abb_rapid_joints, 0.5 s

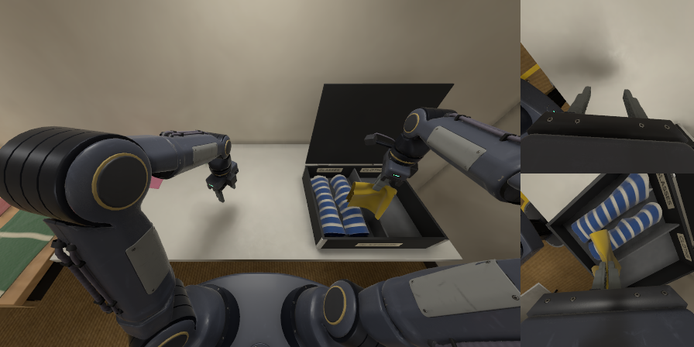R joints 22 4 9 95 -21 77 -70, 385 -374 245, 0 0 -100, 87 -49 0, 4. L joints -49 29 -40 104 -1 57 74, 425 123 151, 0 0 -100, 87 -49 0, 60. Torso joints 495. Base. Head 0 49. Camera 50 -1 686, 66 0 -75, 0 -100 0
T_ROB_R: MoveAbsJ [21.7,4.1,8.6,95.1,-20.5,76.8,-69.6], vmax, fine, tool0;
T_ROB_R: g_MoveTo 4.0;
T_ROB_L: MoveAbsJ [-48.9,29.5,-39.7,104.1,-1.3,56.9,73.7], vmax, fine, tool0;
T_ROB_L: g_MoveTo 59.9;
Set_torso [495.2];
Set_base [0.0,0.0,0.0];
Set_head [0.1,48.7];

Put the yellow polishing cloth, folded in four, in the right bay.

T_ROB_R: MoveAbsJ [30.4,6.6,3.1,86.6,-18.6,77.9,-105.7], vmax, fine, tool0;
T_ROB_R: g_MoveTo 5.6;
Set_base [0.0,-0.1,0.0];
Set_head [-0.1,48.7];
